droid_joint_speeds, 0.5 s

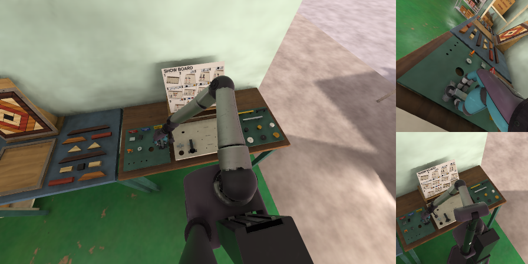R joints 7 79 42 92 -20 12 -68, 451 303 898, 0 0 -100, -1 100 0, 27, tips 15 26 124, 24 67 125, 6 68 125, -10 40 66, -21 39 59. Torso joints 883. Base. Head -12 60. Camera 9 141 1752, 49 -10 -87, -20 -98 0

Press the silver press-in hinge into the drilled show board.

[0.00, 0.00, 0.00, 0.00, 0.00, 0.00, 0.00, 0.84, 0.000, 0.011, 0.001, -0.001, -0.011, 0.001, 0.001, -0.009, 0.001, 0.000, 0.000, 0.000, 0.000, 0.000, 0.000, 0.000, 0.000, 0.000, 0.000, 0.00, 0.00]
